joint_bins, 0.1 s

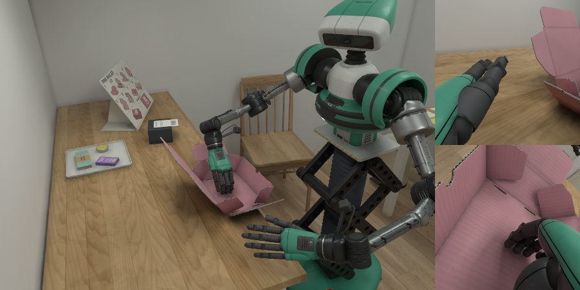R joints 55 24 -52 77 80 -74 -54, 517 -34 867, 0 0 -100, 2 100 0, 68, tips 15 7 125, 21 90 125, 4 89 125, -12 93 122, -27 91 108. L joints 16 54 -4 76 121 -63 -32, 510 348 932, 2 -76 -65, -92 23 -31, 29, tips 55 -104 74, 27 -143 97, 5 -153 102, -18 -145 98, -39 -123 85. Torso joints 280. Base. Camera 907 962 1605, -30 -83 -47, -93 36 -2

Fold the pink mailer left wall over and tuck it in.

128 128 128 128 128 128 128 197 128 128 128 128 128 128 128 128 128 128 128 128 128 128 128 132 124 125 125 128 132 139 78 128 128 128 128 128 128 128 128 128 128 128 128 128 128 128 128 128 128 128
